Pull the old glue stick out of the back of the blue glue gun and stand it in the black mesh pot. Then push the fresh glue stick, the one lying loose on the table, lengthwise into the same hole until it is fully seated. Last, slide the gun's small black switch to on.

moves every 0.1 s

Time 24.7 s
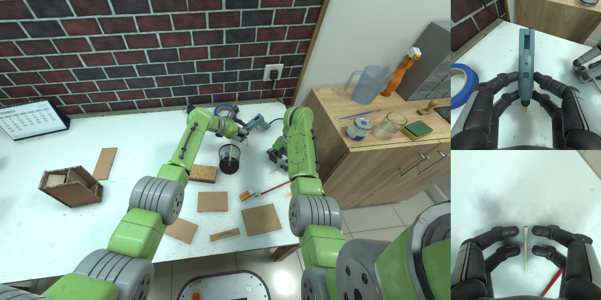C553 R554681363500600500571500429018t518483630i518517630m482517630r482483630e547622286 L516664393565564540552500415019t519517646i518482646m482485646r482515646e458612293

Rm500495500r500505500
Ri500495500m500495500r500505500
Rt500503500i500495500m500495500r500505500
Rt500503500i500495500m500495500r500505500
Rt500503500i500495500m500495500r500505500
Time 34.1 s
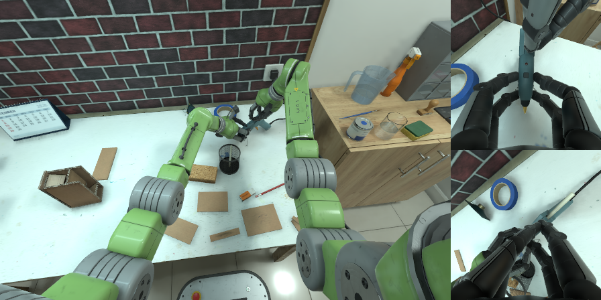C553 R527645398468589531589540480000t517519645i518526656m482506651r482493651e545609304 L516664393565564540552500415019t518517645i518482646m482485646r482515646e458612293

Rt486484501i500480458m500502461r500499461
Rt488483501i500488457m500506461r500495461
R499498499t494490500i500496470m500505478r500496475
Rt495492500i500504492m500504491r500496490
Rt497496500i500502497m500502497r500498497
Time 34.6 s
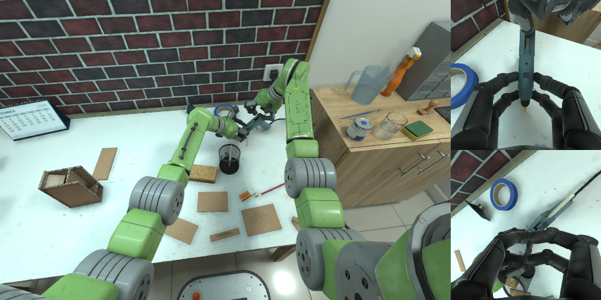C553 R527645399467589531589540480000t501499646i518513612m482510610r482490609e545609304 L516664393565564540552500415019t518517645i518482646m482485646r482515646e458612292

Ri500500498
R498503497t499499501
R494511496499500501500t500500501i500499499
R491516494t500501500i500499499
R490517493
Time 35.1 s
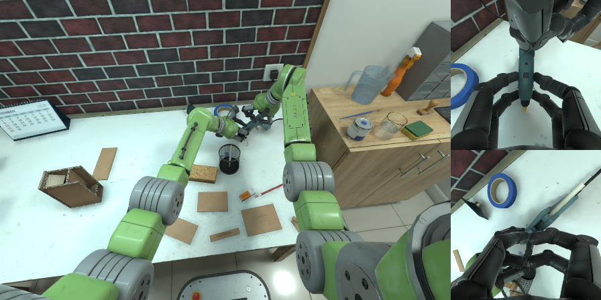C553 R524650397467589530589540479000t500499646i518512609m482511608r482489608e544611303 L516664393565564540552500415019t518517645i518482646m482485646r482515646e458612292

R491515494t500501500i500499499
R492510495
R493507495
R494504495
R494502495
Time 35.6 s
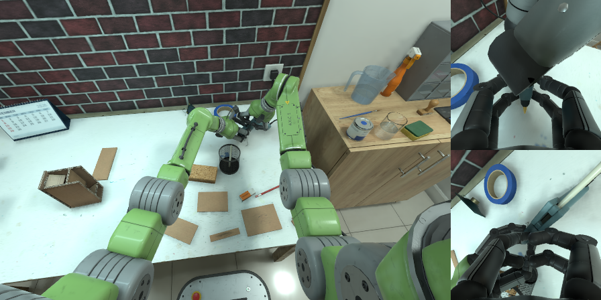C553 R521655395467589531589540479000t500501646i518511608m482511608r482489608e542615300 L516664393565564540552500415019t518517645i518482646m482485646r482515646e458612293

R494503495 Lt500480491i500528486m500525488r500477489
R494504495 Lt500478490i500531484m500528486r500473487
R494505496t499499501 Lt500476488i500534481m500531483r500470484
R493505496 Lt500475488i500536481m500533482r500469484
R493506495t499498501 L499499499500500499500
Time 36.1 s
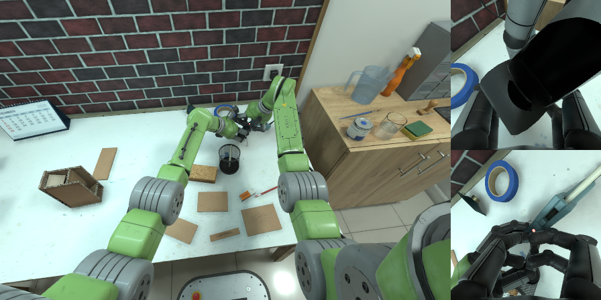C553 R518656394467589532589540479000t501503646i518511608m482511608r482489608e541616299 L516664393565564540552500415019t518517645i518483646m482485646r482515646e458612293

R494507495 Lr500469483
R496507495t498495502
R500504498t498494502
R505498501t497493503
R509489504t497493502 L501498500
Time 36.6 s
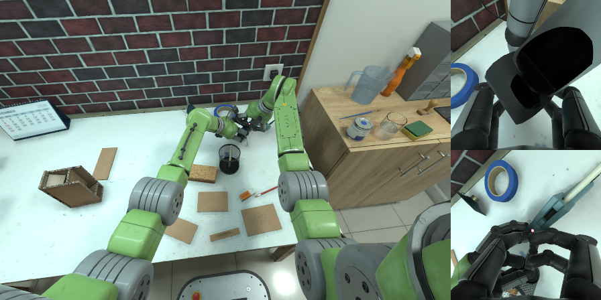C553 R519655394467589531589540479000t500500647i518511608m482511608r482489608e542616299 L516664393566563540552500415019t518517645i518483646m482485646r482515646e458613293

R512479507t498494502
R513474507t500498500 Lt500481491i500528486m500525488r500477489
R510477505t501502499 Lt500482492i500526487m500523489r500478490
R506484503 L499499498
Rt501502499
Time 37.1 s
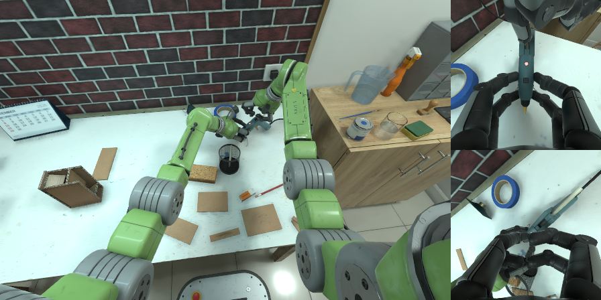C553 R524645398467589531589541479000t499498647i518511608m482511608r482489608e544610304 L516664393566564540552500415019t519517645i518482646m482485646r482515646e458612292

R500498499t501502499 L499499499
hold
Rt500501500
R500498498 Lt500485494i500522491m500519492r500482493
R504492497500502500500 Lt500494498i500509497m500508497r500493498
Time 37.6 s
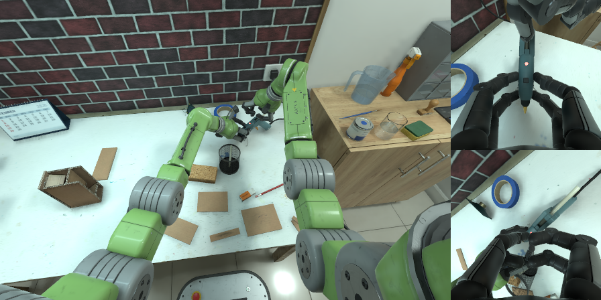C553 R525645397467589531589540479000t500500647i518511608m482511608r482489608e544610304 L516664393566564540552500415019t519518646i518482646m482485646r482515647e458612292

R509485496500504499500 Lt500501500i500499500m500499500r500501500
R513479494500507499500 Li500499500m500499500
R515478493500509500500 Lt500501500i500499500m500499500r500501500
R515479493501511500500 Lt500502500i500498500m500498500r500502500
R515482493501513499500 L499498498t500505500i500495500m500494500r500506500
